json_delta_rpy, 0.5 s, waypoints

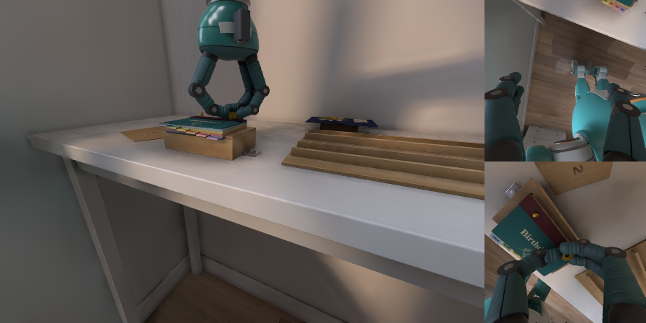R 481 105 49, 0 0 -100, 67 -74 1, 2, tips 0 -12 129, 12 1 124, -12 12 131. L 261 252 204, 0 0 -100, 0 -100 0, 126, tips 0 75 145, 12 -74 147, -12 -74 147. Base. Camera 185 20 89, 91 20 -35, 22 -98 0

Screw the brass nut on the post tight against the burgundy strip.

{"right": {"position": {"x": 0.4, "y": -2.0, "z": -4.0}, "rotation": {"roll": -0.1, "pitch": 0.2, "yaw": -7.8}, "grip": 0.00, "thumb": {"thumb_x": 0.0, "thumb_y": 17.8, "thumb_z": -12.1}, "index": {"index_x": 0.0, "index_y": 0.6, "index_z": 4.4}, "middle": {"middle_x": 0.0, "middle_y": -20.0, "middle_z": -13.0}}, "left": {"position": {"x": -0.7, "y": -0.6, "z": -0.1}}, "base": {"forward": 0.0, "left": -0.1, "turn_left": 0.0}}
